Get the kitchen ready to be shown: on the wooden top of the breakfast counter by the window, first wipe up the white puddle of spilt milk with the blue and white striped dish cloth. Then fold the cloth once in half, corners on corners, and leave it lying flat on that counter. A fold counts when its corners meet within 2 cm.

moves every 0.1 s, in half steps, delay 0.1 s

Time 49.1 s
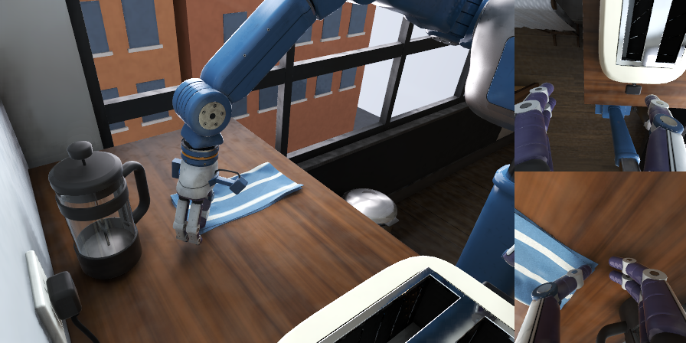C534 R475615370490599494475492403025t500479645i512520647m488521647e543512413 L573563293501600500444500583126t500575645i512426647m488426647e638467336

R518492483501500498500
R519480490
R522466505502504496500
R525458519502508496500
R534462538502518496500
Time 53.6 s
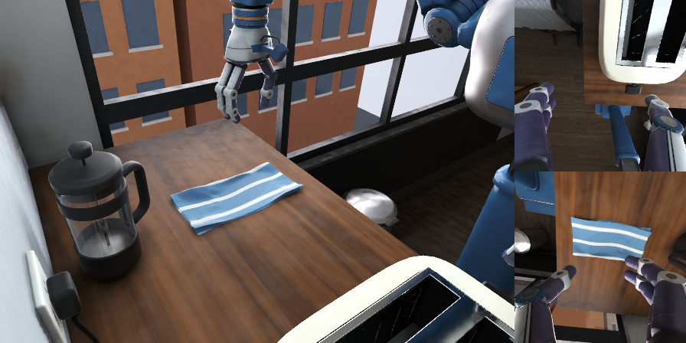C534 R498572408499600500430500428070t500456646i512543647m488543647e561472452 L573563293501600500444500583126t500575645i512426647m488426647e638467336

hold
hold
hold
hold
hold
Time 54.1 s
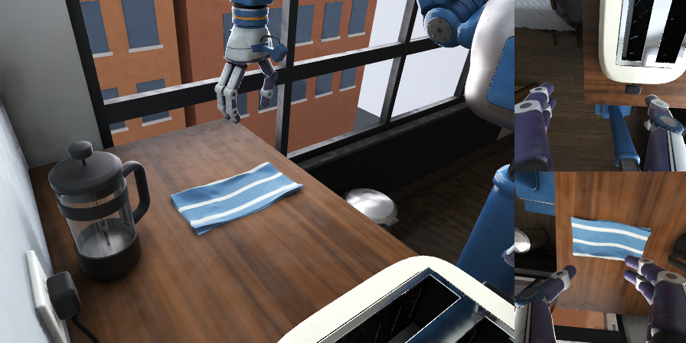C534 R498572408499600500430500428070t500456646i512543647m488543647e561472452 L573563293501600500444500583126t500575645i512426647m488426647e638467336

done
